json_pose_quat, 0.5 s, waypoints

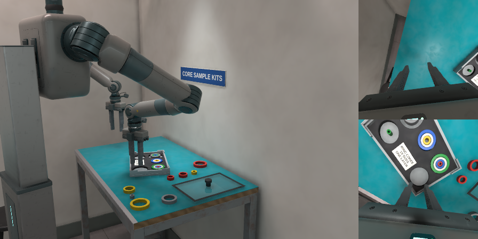R 389 -7 64, 1 0 -100, 25 -97 0, 40. L 541 421 128, 0 0 -100, 26 -97 0, 64. Camera -435 -1243 612, 65 73 -22, 74 -67 -1
{"right": {"position": [0.389, -0.007, 0.064], "rotation": [0.000, 0.992, 0.126, 0.004], "gripper": 0.040}, "left": {"position": [0.541, 0.421, 0.128], "rotation": [0.001, 0.992, 0.129, 0.000], "gripper": 0.064}}

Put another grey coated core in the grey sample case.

{"right": {"position": [0.256, -0.171, 0.064], "rotation": [0.000, 0.963, 0.270, 0.001]}, "left": {"position": [0.541, 0.421, 0.129]}}
